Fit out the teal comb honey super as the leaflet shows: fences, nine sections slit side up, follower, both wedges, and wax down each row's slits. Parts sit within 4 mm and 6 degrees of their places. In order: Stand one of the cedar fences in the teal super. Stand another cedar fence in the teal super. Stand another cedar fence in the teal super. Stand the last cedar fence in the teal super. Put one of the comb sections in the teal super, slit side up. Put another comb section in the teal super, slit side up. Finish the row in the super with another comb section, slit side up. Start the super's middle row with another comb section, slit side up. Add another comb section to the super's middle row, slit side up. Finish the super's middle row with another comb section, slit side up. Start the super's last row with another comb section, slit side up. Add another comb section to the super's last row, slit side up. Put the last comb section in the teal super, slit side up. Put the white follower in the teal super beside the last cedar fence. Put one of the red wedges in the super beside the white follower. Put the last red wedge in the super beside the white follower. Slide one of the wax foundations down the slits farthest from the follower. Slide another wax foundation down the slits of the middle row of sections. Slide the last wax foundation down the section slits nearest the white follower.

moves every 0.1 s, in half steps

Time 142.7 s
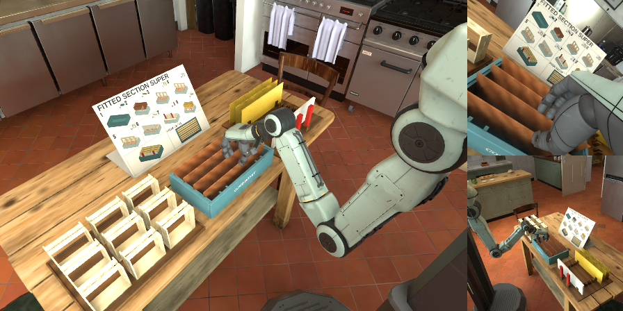C544 R504682438494600506426491567034t519530649i531583650m508583650r487549580e573675359

R419464470496498498500
R402484464
R398496462499498497500
R400498463498498499500
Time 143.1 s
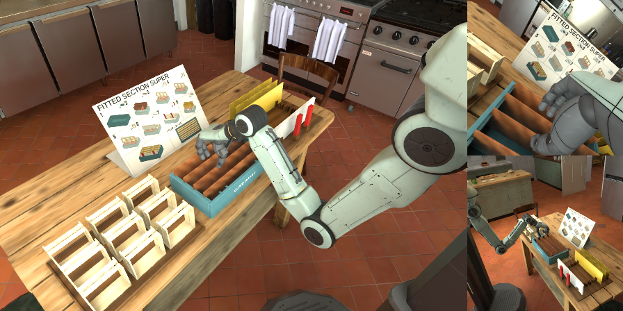C544 R484678431496600505425494566044t519524649i531588650m508587650r487549580e563673364

R400498463498500499500
R400500463498500499500
R398500462498498499500
R400498463
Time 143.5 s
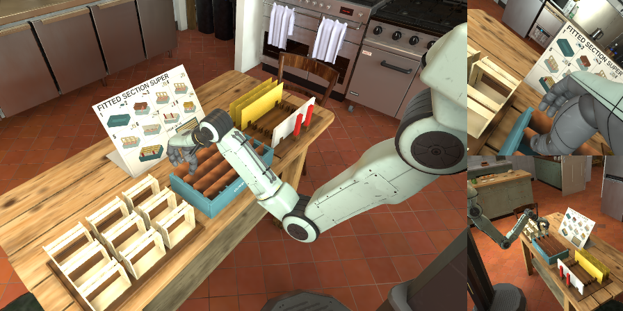C544 R459678421498600503424496565044t519524649i531588650m508587650r487549580e550669366

R400498463497498501500
R400500463
R402502464500500500500
R409504467500500500500
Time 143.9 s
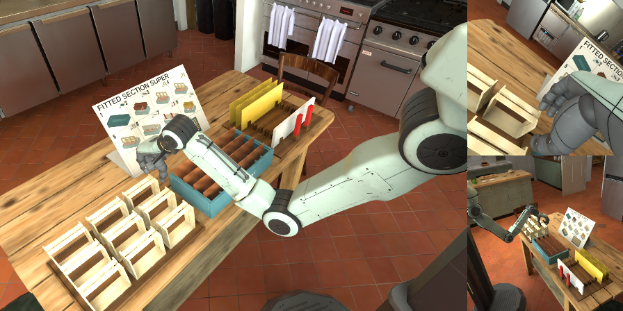C544 R438678413499600502424498565044t519524649i531588650m508587650r487549580e535662366

R421508471
R446512479
R468514488
R487510495
